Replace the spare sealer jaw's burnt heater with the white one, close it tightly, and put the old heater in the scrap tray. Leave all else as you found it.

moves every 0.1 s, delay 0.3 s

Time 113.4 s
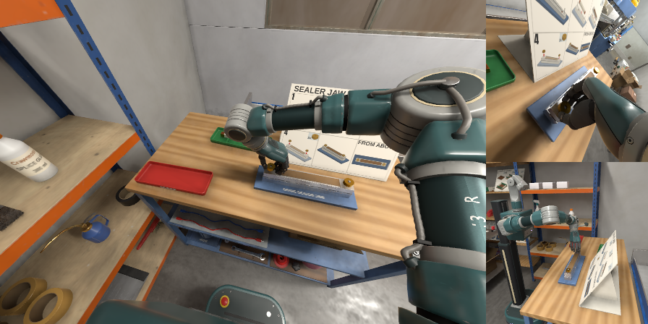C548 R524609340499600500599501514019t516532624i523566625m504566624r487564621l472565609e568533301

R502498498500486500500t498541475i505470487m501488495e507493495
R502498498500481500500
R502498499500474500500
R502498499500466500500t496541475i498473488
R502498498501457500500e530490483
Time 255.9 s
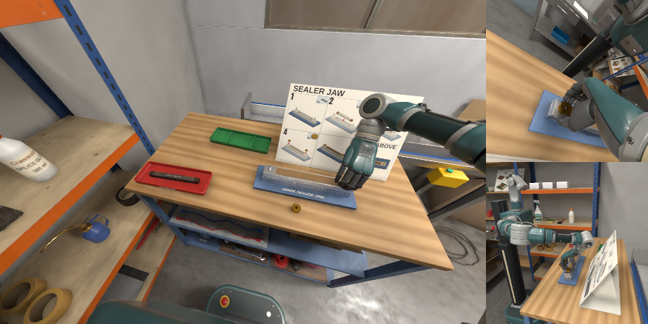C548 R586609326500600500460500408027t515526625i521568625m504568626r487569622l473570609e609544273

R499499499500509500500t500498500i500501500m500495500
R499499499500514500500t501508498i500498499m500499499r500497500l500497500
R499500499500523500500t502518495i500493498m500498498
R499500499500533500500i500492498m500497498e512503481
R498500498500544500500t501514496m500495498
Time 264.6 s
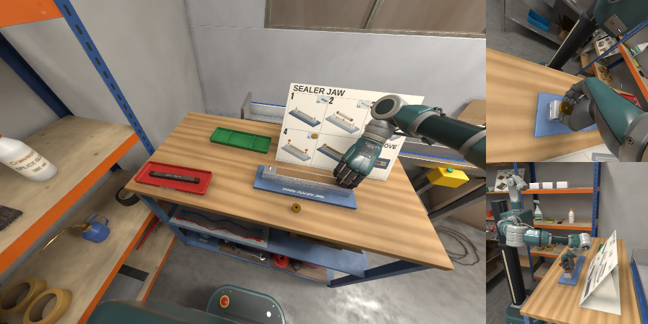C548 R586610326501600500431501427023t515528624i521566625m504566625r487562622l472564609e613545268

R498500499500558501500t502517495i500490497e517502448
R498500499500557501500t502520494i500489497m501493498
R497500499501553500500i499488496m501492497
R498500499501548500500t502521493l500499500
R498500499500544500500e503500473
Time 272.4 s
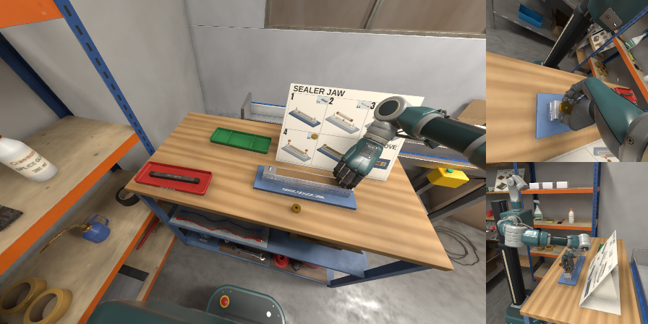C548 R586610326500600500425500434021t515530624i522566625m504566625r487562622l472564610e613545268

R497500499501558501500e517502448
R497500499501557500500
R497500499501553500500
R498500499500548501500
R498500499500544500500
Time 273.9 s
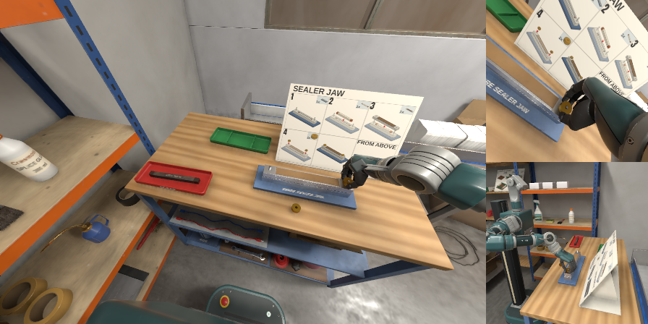C548 R586610326499600500519500598021t515530624i522566625m504566625r487560622l472561609e626548230

R500500500499558500500e481490557
R501500499499559499500
R501500499499559499500e477496549
R500500499499556500500e476492542
R500499498499547500500t500520493m501493497e479486531
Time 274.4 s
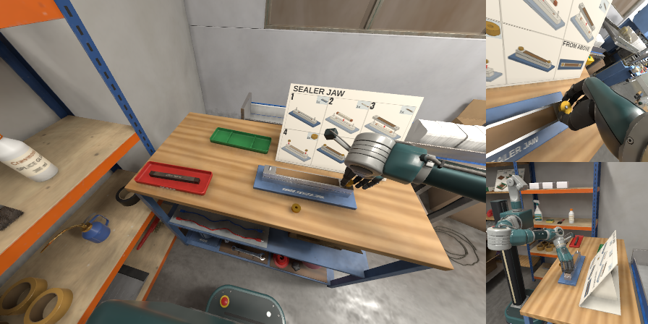C548 R586611326499600501595500532021t517530624i522566625m504566625r487560622l472561609e618544258

R500499498499536500500e484488521
R500499498499520500500
hold
hold
R499499499500500500500
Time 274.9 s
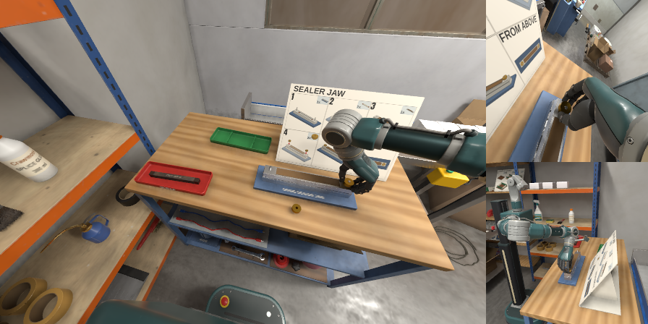C548 R586610326500600501593500462021t517529624i522565625m504565625r487560622l472561609e610540270

Rt499521493m500493498
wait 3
R499499498500498500500t499511497i499494498m500496498
R499499498500496500500t501500500i500499500m501500500
R499499498500491500500t500499500i500501500m500501500r500501500l500501500
R499500498500484499500t500499500i500502500m500502500r500502500l500502500
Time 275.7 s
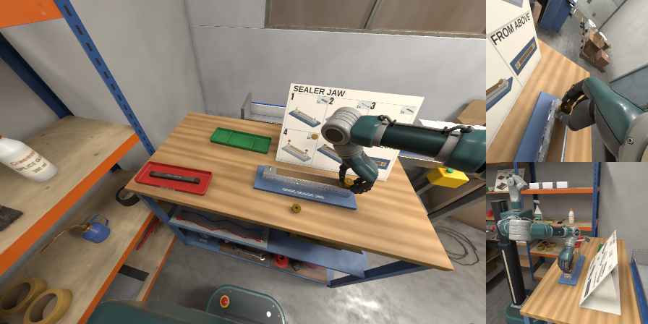C548 R586610326500600500591500459021t516529624i522565625m504565625r487560622l472561609e609539272

R499500498500469499500t499499500i500502500m500503500r500503500l500503500
R499500499500454500500t499498500i500503500m500503500r500504500l500504500e516495472
R498499498500445500500t498493500i500507500m500507500r500512500l500510500
R498499498500442500500t497492500i500506500r500512500l500511500
R498500499501442500500t498494500r500509500l500510500e524508447
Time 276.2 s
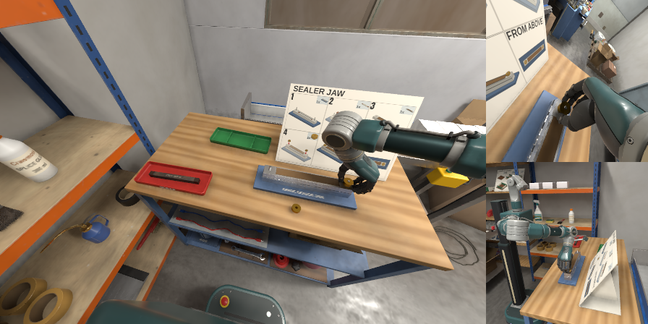C548 R586611326500600500598500481026t518526624i522567625m504567625r487562622l473563610e611539269

R498499500501442500500t499498500
R497499499501442499500t500501500i499500500
R497498499501443499500
R498499499502448500500e508514456
R499498500502452500500
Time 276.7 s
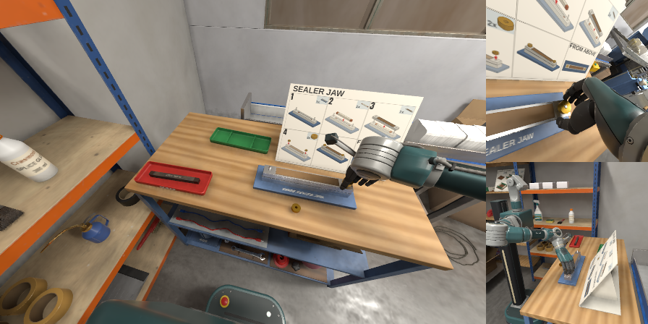C548 R586611326499600499572501569041t515518624i522574625m504574625r487574622l473576610e622541247

R499498500501455500500
R499498500501458500500
R499498500502460500500
R500499499502460500500e501508501
R500499499501459500500
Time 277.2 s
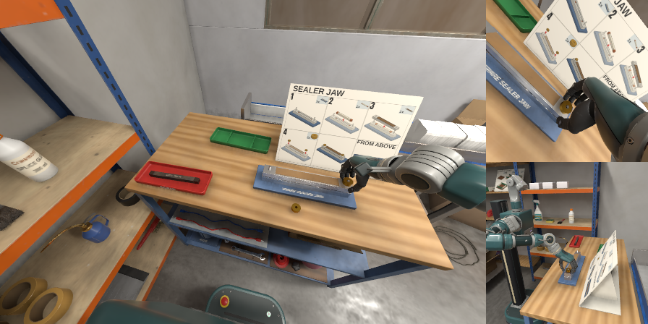C548 R586611325500600499493501600039t515519624i521574625m504574625r487575622l473577610e626546229

R499500499500458500500
R499499500500454500500i501499500
R500499500500448499500
R500499500500444500500e491499544
R499499500500443500500
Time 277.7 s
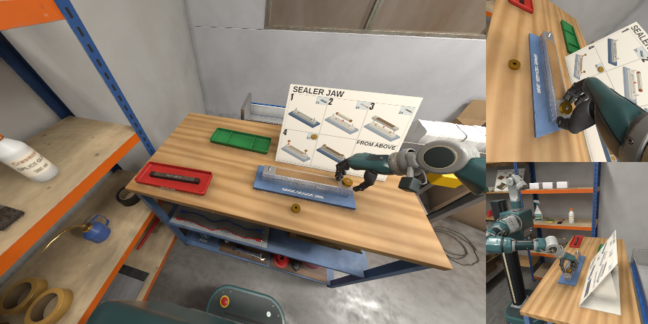C548 R586611325500600500430500572039t515520624i521574625m504574625r487575622l473577610e625549232

R499499500500443499500e483496551
R499500499500443499500
R500499500500444499500
R500499500500444499500e477496543
R500499500500450498500
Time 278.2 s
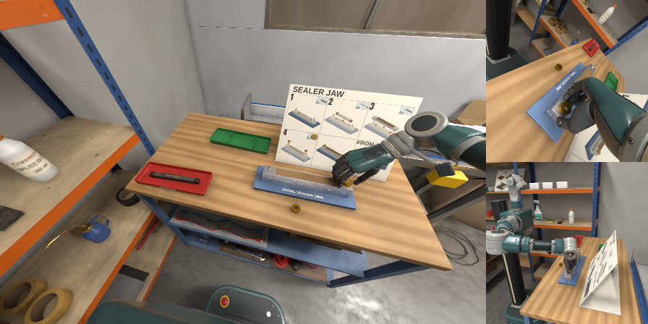C548 R586611326500600501401500486039t515520624i521573625m504574625r487575622l473577610e620549253

R500498500500459498500
R500499499499474498500
hold
hold
Rt500502500i500499500m500498500r500498500
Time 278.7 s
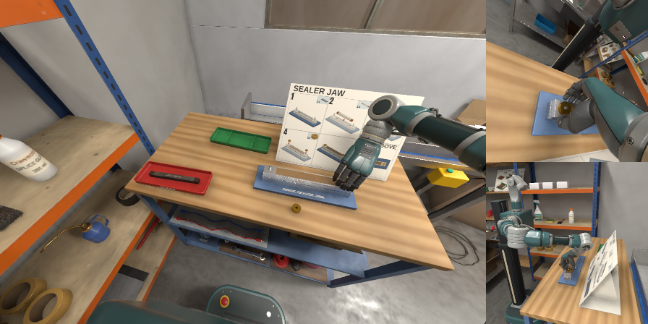C548 R586610326499600501448500415039t515520624i521573625m504574625r487575622l473577610e611547270

Rt500507500i500493500m500493500r500492500l500494500
R499500499500501499500t500509500i500492500m500492500r500491500l500493500
R499500499500502500500t500507499i499496500m500498500r500494500l500493500
R499499499500503500500t499500500i500499500m500499500l500499500
R499499499501505500500t499500500i500497500r500496500l500496500
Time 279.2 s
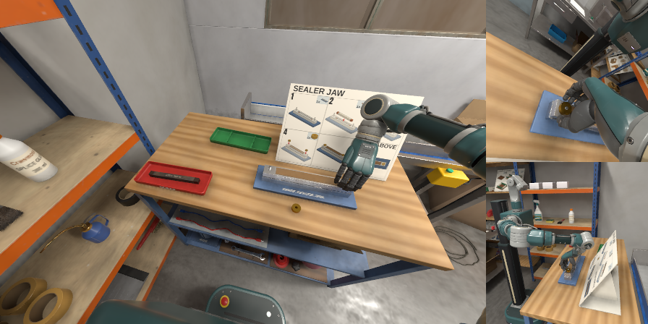C548 R586610326500600500457500410031t516523624i521570625m504570625r487570622l473574610e610547272

R498499499501509500500t500510498i500494499m500496499r500495500l500494500
R498499499500514500500t501516496i499491498m500495499
R499500499500523500500t501512497i499494498m500496499e507501490
R498499499500533500500t502513497i499492498m500495499r500498500l500498500
R498499498501544500500t502515495i499490497
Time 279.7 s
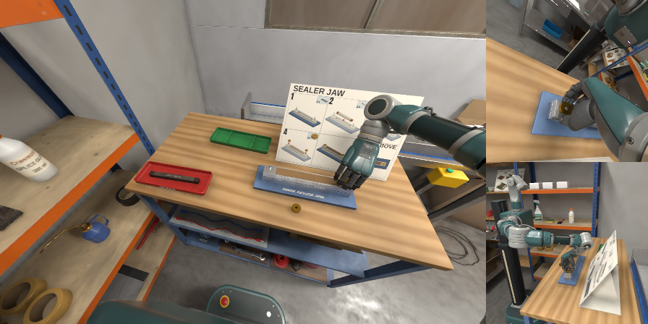C548 R586610326500600500448500415023t515528624i521566626m504567625r487562622l473566610e611547271

R498500498501552501500t502518494i499489497m500494498e520503463
R498500499501557501500
R498499499500558501500t501521493i500488496
R498499499500558500500t502523492i499486495m501493497e516501449
R498500499500557500500t501520494i499487496m501493498
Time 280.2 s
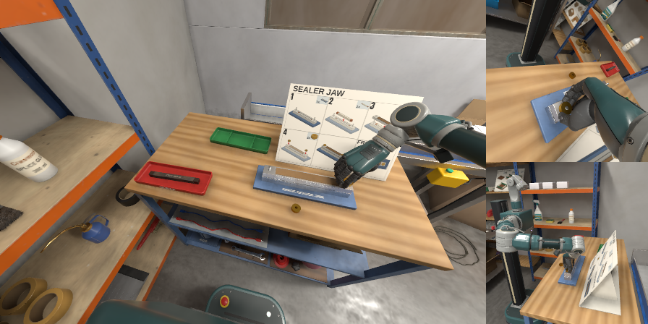C548 R586610325500600500405500468021t515529624i521565625m503566625r487560622l473563610e617548260

R498500499501553501500t502522493i499486496
R498500499501549501500t503525491i499485495m501492497
R498500500500545500500m501491497e503500473
R498500500500542500500
R498500500500540500500
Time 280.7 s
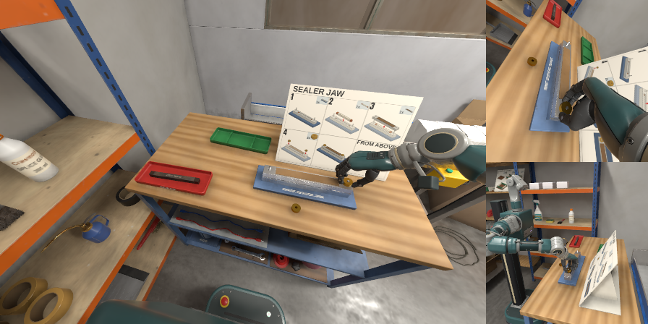C548 R586611325500600500420500560021t515530624i522565625m504566625r487560622l473563610e625549236

R499500499500539500500
R499500499500540500500
R499500500501542500500
R500500500501545500500
R500500500500549500500
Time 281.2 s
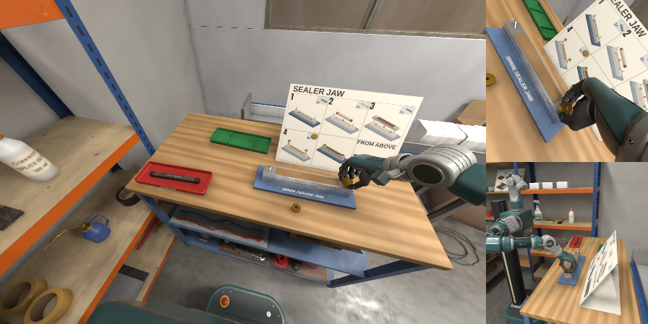C548 R586611325500600500478500598020t514530624i522565625m504567625r487560622l473563610e626549228

R501500500500554500500t506521493i498486496
R500500500500557500500t508519494m500492497
R501499500500558500500t510521493i498485495m500491496
R501499500500558500500t512524491i498484494e482494553
R498499499500484500500t515525491
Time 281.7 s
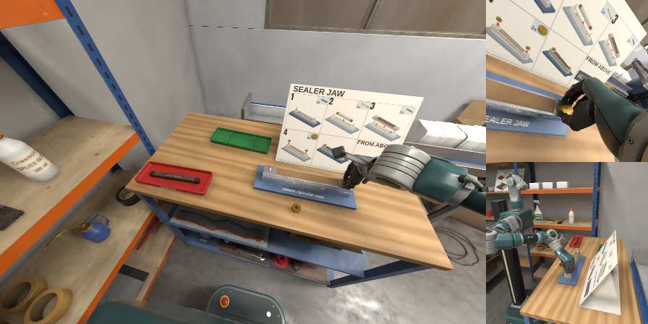C548 R586611326500600501557500582020t509531623i522566625m504566626r487560622l473563610e625547238

R497499499m500495499
Rt517525491i500483495m500497500
Rt508524491i500480494m500500501
hold
R496499503t504515496i500487497
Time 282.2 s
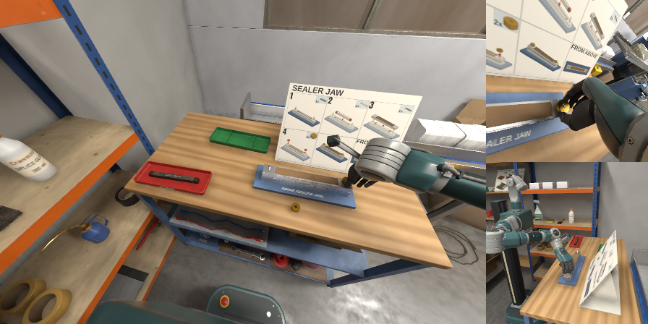C548 R586610326499600500571500571017t515531623i520568625m504560623r487560622l473563610e622546247

R495499504501498500500t502503500i500498500
R494499504500495500500t501499500i500501500r500501500l500501500
R494499505500490500500t502499500i500502500m500501500r500502500l500502500
R494499504501481500500t502499499i500502499m500502499r500503500l500503500e504501484
R493499504501467501500t502499499i500503499m501503499r500503500l500503500e506503472
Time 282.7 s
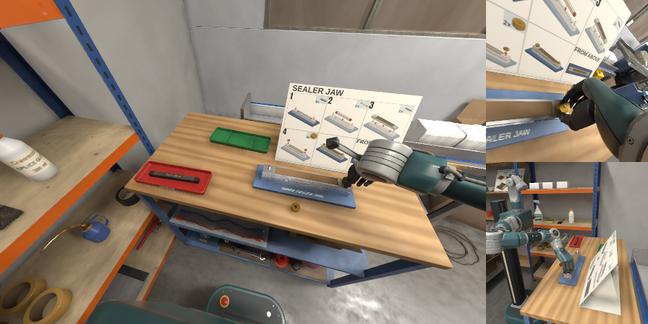C548 R586610326501600500569499572020t513529624i520569626m504561624r487560622l473563610e622547246

R494499502500456500500t503495500i500507500m501508500r500510500l500510500e507504464
R498499499500452500500t501492500i501504500m501508500r500512500l500511500
R500499497500454500500t501493501i501501500m500508501
R501499498501457501500t500497501m500503501
R500499499501460501500
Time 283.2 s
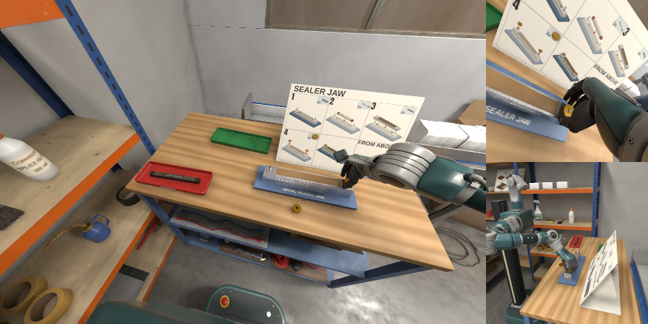C548 R584611327501600499526500597032t515524624i520575625m504569624r487567622l473570610e625547237

R500498500501462500500t499501500
R499498500501463500500
R499498500501471500500
R499499499501485500500
hold
